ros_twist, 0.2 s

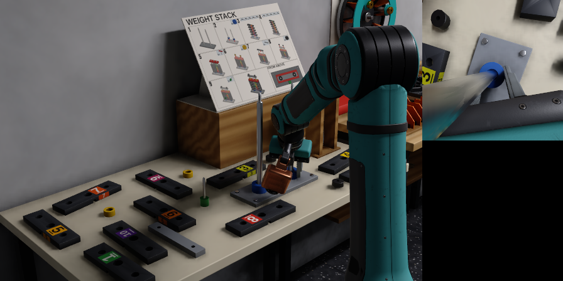R 645 -356 32, 30 -33 -90, -82 -58 -6, 38. Camera -451 761 719, 75 -57 -35, -61 -79 -3

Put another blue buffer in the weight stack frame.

twist: {linear: {x: 0.001, y: 0.001, z: 0.004}, angular: {x: 0.00, y: 0.00, z: 0.00}}
gripper: {position: 0.028}
